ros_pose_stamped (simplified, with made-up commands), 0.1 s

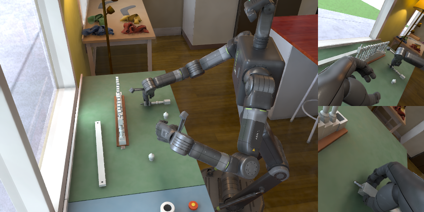R 557 -211 824, -7 -2 -100, 29 -96 0, 17, tips 15 32 124, 24 64 125, 7 64 125, -10 40 63, -21 39 56. L 373 294 1075, -22 -84 -50, -97 25 0, 30, tips 15 -25 124, 23 -69 125, 6 -69 125, -10 -40 66, -21 -39 59. Base. Camera 314 1256 1893, 9 -80 -59, -99 -11 0
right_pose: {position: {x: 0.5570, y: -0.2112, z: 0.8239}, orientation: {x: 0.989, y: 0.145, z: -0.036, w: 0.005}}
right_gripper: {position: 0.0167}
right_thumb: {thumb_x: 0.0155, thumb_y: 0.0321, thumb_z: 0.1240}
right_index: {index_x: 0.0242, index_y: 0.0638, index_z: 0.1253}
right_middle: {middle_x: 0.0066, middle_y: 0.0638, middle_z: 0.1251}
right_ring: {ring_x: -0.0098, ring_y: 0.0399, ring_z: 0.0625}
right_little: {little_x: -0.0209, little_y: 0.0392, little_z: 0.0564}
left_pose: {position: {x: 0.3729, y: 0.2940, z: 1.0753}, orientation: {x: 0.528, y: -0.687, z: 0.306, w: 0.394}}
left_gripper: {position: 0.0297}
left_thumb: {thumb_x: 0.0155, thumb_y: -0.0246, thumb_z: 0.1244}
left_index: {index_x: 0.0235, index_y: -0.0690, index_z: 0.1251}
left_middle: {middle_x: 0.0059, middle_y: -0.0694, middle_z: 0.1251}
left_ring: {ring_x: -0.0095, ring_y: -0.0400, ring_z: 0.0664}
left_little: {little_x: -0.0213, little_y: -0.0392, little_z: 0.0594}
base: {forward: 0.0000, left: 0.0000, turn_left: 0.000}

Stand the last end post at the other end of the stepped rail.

right_pose: {position: {x: 0.5571, y: -0.2118, z: 0.8636}, orientation: {x: 0.988, y: 0.151, z: -0.032, w: 0.000}}
right_gripper: {position: 0.0017}
right_thumb: {thumb_x: 0.0202, thumb_y: 0.0687, thumb_z: 0.1061}
right_index: {index_x: 0.0211, index_y: 0.0440, index_z: 0.1173}
right_middle: {middle_x: 0.0052, middle_y: 0.0448, middle_z: 0.1161}
right_ring: {ring_x: -0.0098, ring_y: 0.0399, ring_z: 0.0598}
right_little: {little_x: -0.0202, little_y: 0.0401, little_z: 0.0548}
left_pose: {position: {x: 0.3726, y: 0.2938, z: 1.0755}, orientation: {x: 0.528, y: -0.687, z: 0.306, w: 0.394}}
left_gripper: {position: 0.0292}
left_thumb: {thumb_x: 0.0157, thumb_y: -0.0252, thumb_z: 0.1244}
left_index: {index_x: 0.0235, index_y: -0.0691, index_z: 0.1251}
left_middle: {middle_x: 0.0050, middle_y: -0.0693, middle_z: 0.1256}
left_little: {little_x: -0.0212, little_y: -0.0392, little_z: 0.0595}
base: {forward: 0.0001, left: -0.0001, turn_left: 0.000}
